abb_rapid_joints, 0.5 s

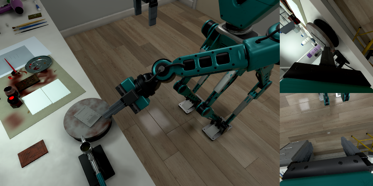R joints 95 38 -85 101 -84 98 -117, 449 -148 909, 0 0 -100, 0 100 0, 94. L joints 80 19 -100 54 37 -27 105, 755 121 809, 84 -16 -51, -20 79 -58, 0. Torso joints 81. Camera 822 443 1265, -31 -57 -76, -85 53 -4
T_ROB_R: MoveAbsJ [95.4,38.3,-84.5,100.8,-84.1,97.8,-116.8], vmax, fine, tool0;
T_ROB_R: g_MoveTo 94.0;
T_ROB_L: MoveAbsJ [80.3,18.6,-100.1,53.8,37.4,-27.3,105.2], vmax, fine, tool0;
T_ROB_L: g_MoveTo 0.0;
Set_torso [81.4];

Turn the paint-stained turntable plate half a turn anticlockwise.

T_ROB_R: MoveAbsJ [95.4,38.2,-84.5,100.7,-84.1,97.8,-116.9], vmax, fine, tool0;
T_ROB_L: MoveAbsJ [79.9,13.7,-99.8,54.4,33.1,-32.0,110.7], vmax, fine, tool0;
